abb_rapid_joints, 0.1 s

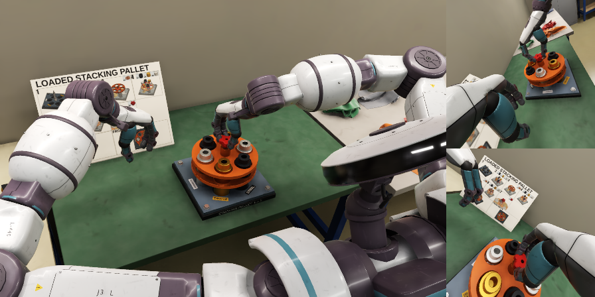R joints 147 30 -98 119 -110 77 -96, 677 63 180, 1 1 -100, 99 16 1, 25, tips 20 36 152, 34 79 154, 8 82 154. L joints 125 73 -72 107 107 -70 -20, 690 331 194, 0 -1 -100, -57 82 -1, 47, tips 22 -25 153, 34 -91 154, 9 -92 155. Torso joints 281. Base. Camera -185 485 921, 70 -34 -63, -37 -92 8
T_ROB_R: MoveAbsJ [146.8,29.6,-97.6,118.5,-110.3,77.3,-96.0], vmax, fine, tool0;
T_ROB_R: g_MoveTo 24.6;
T_ROB_R: Set_thumb [20.2,35.8,152.4];
T_ROB_R: Set_index [34.0,79.2,153.6];
T_ROB_R: Set_middle [8.4,82.4,153.8];
T_ROB_L: MoveAbsJ [124.5,72.5,-72.4,107.4,107.5,-70.3,-20.5], vmax, fine, tool0;
T_ROB_L: g_MoveTo 46.6;
T_ROB_L: Set_thumb [21.7,-24.6,153.2];
T_ROB_L: Set_index [33.7,-91.4,154.3];
T_ROB_L: Set_middle [9.1,-91.7,154.7];
Set_torso [281.0];
Set_base [0.0,0.0,0.0];

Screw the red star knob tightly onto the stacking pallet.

T_ROB_R: MoveAbsJ [147.9,25.9,-98.6,117.4,-109.1,85.6,-83.0], vmax, fine, tool0;
T_ROB_R: g_MoveTo 9.7;
T_ROB_R: Set_thumb [25.0,66.1,141.6];
T_ROB_R: Set_index [30.9,63.2,148.0];
T_ROB_R: Set_middle [8.6,67.5,147.9];
T_ROB_L: MoveAbsJ [124.6,72.4,-72.4,107.4,107.4,-70.4,-20.4], vmax, fine, tool0;
T_ROB_L: g_MoveTo 46.9;
T_ROB_L: Set_thumb [21.8,-23.9,153.3];
T_ROB_L: Set_index [33.3,-91.2,154.3];
T_ROB_L: Set_middle [9.1,-91.7,154.8];
Set_base [-0.1,0.2,0.0];
